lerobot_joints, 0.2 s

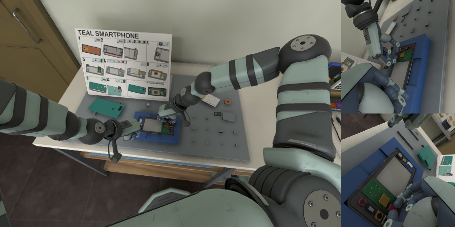R joints 112 40 46 116 25 3 -78, 438 -110 45, -7 -7 -100, 50 86 -9, 2, tips 15 28 91, 16 47 92, 6 38 54, -8 36 48. L joints 137 -3 11 129 -24 15 -55, 390 31 88, 1 -1 -100, -47 88 -1, 0, tips 18 -37 67, 15 -40 105, 5 -36 62, -8 -33 56. Torso joints 760. Base. Head -18 57. Camera 121 -22 629, 51 -16 -84, -31 -95 0
{"right_j1.pos": 111.9, "right_j2.pos": 39.6, "right_j3.pos": 45.8, "right_j4.pos": 116.3, "right_j5.pos": 24.9, "right_j6.pos": 2.6, "right_j7.pos": -78.3, "right_grip.pos": 2, "right_thumb_x.pos": 14.8, "right_thumb_y.pos": 28.0, "right_thumb_z.pos": 90.8, "right_index_x.pos": 15.7, "right_index_y.pos": 47.1, "right_index_z.pos": 92.1, "right_middle_x.pos": 5.6, "right_middle_y.pos": 37.8, "right_middle_z.pos": 54.4, "right_ring_x.pos": -8.1, "right_ring_y.pos": 35.6, "right_ring_z.pos": 48.4, "left_j1.pos": 137.4, "left_j2.pos": -2.6, "left_j3.pos": 11.4, "left_j4.pos": 129.1, "left_j5.pos": -24.2, "left_j6.pos": 14.6, "left_j7.pos": -54.6, "left_grip.pos": 0, "left_thumb_x.pos": 17.5, "left_thumb_y.pos": -37.2, "left_thumb_z.pos": 67.3, "left_index_x.pos": 14.7, "left_index_y.pos": -40.1, "left_index_z.pos": 104.6, "left_middle_x.pos": 4.9, "left_middle_y.pos": -36.3, "left_middle_z.pos": 62.4, "left_ring_x.pos": -8.2, "left_ring_y.pos": -33.4, "left_ring_z.pos": 56.1, "t1.pos": 760.1, "forward.pos": 0.0, "left.pos": 0.0, "turn_left.pos": 0.0, "pan.pos": -17.8, "tilt.pos": 57.3}

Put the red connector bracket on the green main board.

{"right_j1.pos": 111.9, "right_j2.pos": 39.6, "right_j3.pos": 45.9, "right_j4.pos": 116.3, "right_j5.pos": 24.8, "right_j6.pos": 2.6, "right_j7.pos": -78.3, "right_grip.pos": 0, "right_thumb_x.pos": 15.3, "right_thumb_y.pos": 30.5, "right_thumb_z.pos": 89.2, "right_index_x.pos": 15.7, "right_index_y.pos": 45.2, "right_index_z.pos": 90.6, "right_middle_x.pos": 5.6, "right_middle_y.pos": 37.8, "right_middle_z.pos": 54.3, "right_ring_x.pos": -8.1, "right_ring_y.pos": 35.2, "right_ring_z.pos": 48.7, "left_j1.pos": 137.4, "left_j2.pos": -2.6, "left_j3.pos": 11.4, "left_j4.pos": 129.1, "left_j5.pos": -24.2, "left_j6.pos": 14.6, "left_j7.pos": -54.6, "left_grip.pos": 0, "left_thumb_x.pos": 17.6, "left_thumb_y.pos": -37.3, "left_thumb_z.pos": 67.6, "left_index_x.pos": 14.7, "left_index_y.pos": -40.0, "left_index_z.pos": 104.8, "left_middle_x.pos": 4.9, "left_middle_y.pos": -36.1, "left_middle_z.pos": 62.5, "left_ring_x.pos": -8.2, "left_ring_y.pos": -33.2, "left_ring_z.pos": 56.3, "t1.pos": 760.1, "forward.pos": 0.0, "left.pos": 0.0, "turn_left.pos": 0.0, "pan.pos": -17.6, "tilt.pos": 57.3}
